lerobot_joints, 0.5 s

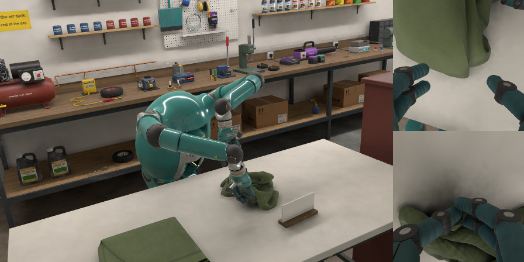R joints 116 58 -96 69 123 -71 -158, 616 -174 35, -5 30 -95, -99 -12 2, 0, tips 0 -4 142, 12 4 144, -12 7 145. L joints 140 30 -92 89 -70 77 -2, 465 -92 138, 12 -2 -99, 6 -100 3, 69, tips 0 43 146, 12 -43 147, -12 -43 147. Torso joints 388. Base. Camera 1453 -1133 781, -71 62 -33, 68 73 -8
{"right_j1.pos": 116.4, "right_j2.pos": 58.3, "right_j3.pos": -95.9, "right_j4.pos": 69.5, "right_j5.pos": 122.8, "right_j6.pos": -70.6, "right_j7.pos": -158.1, "right_grip.pos": 0, "right_thumb_x.pos": 0.0, "right_thumb_y.pos": -4.2, "right_thumb_z.pos": 142.1, "right_index_x.pos": 11.5, "right_index_y.pos": 3.6, "right_index_z.pos": 144.2, "right_middle_x.pos": -11.5, "right_middle_y.pos": 7.4, "right_middle_z.pos": 145.2, "left_j1.pos": 140.4, "left_j2.pos": 30.4, "left_j3.pos": -91.8, "left_j4.pos": 88.7, "left_j5.pos": -70.4, "left_j6.pos": 77.2, "left_j7.pos": -1.7, "left_grip.pos": 55, "left_thumb_x.pos": 0.0, "left_thumb_y.pos": 43.3, "left_thumb_z.pos": 145.6, "left_index_x.pos": 11.5, "left_index_y.pos": -42.6, "left_index_z.pos": 146.8, "left_middle_x.pos": -11.5, "left_middle_y.pos": -42.6, "left_middle_z.pos": 146.8, "t1.pos": 388.4, "forward.pos": 0.0, "left.pos": 0.0, "turn_left.pos": 0.0}

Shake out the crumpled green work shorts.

{"right_j1.pos": 113.5, "right_j2.pos": 59.6, "right_j3.pos": -91.6, "right_j4.pos": 62.5, "right_j5.pos": 128.7, "right_j6.pos": -76.0, "right_j7.pos": -166.1, "right_grip.pos": 0, "right_thumb_x.pos": 0.0, "right_thumb_y.pos": 3.2, "right_thumb_z.pos": 138.2, "right_index_x.pos": 11.5, "right_index_y.pos": -2.2, "right_index_z.pos": 141.3, "right_middle_x.pos": -11.5, "right_middle_y.pos": -1.8, "right_middle_z.pos": 141.4, "left_j1.pos": 137.8, "left_j2.pos": 23.9, "left_j3.pos": -92.5, "left_j4.pos": 82.4, "left_j5.pos": -71.3, "left_j6.pos": 75.0, "left_j7.pos": 1.0, "left_grip.pos": 43, "left_thumb_x.pos": 0.0, "left_thumb_y.pos": 36.8, "left_thumb_z.pos": 145.0, "left_index_x.pos": 11.5, "left_index_y.pos": -37.1, "left_index_z.pos": 146.5, "left_middle_x.pos": -11.5, "left_middle_y.pos": -37.1, "left_middle_z.pos": 146.5, "t1.pos": 388.4, "forward.pos": 0.0, "left.pos": 0.0, "turn_left.pos": 0.0}
